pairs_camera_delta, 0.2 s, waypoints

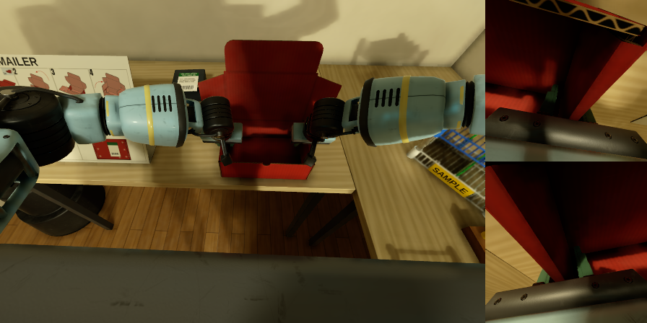R 194 -60 655, 2 17 99, -100 -2 3, 30. L -56 -61 655, 1 18 98, -100 -3 2, 30. Base. Head 2 56. Camera 1334, 0 -56 -83

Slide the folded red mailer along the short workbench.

R: position x=-2 y=-7 z=-36 rotation rx=-2.0 ry=+0.3 rz=+0.4 | L: position x=-1 y=-5 z=-25 rotation rx=-1.0 ry=+0.3 rz=+0.4 | base forward=+0 left=+0 turn_left=+0.0
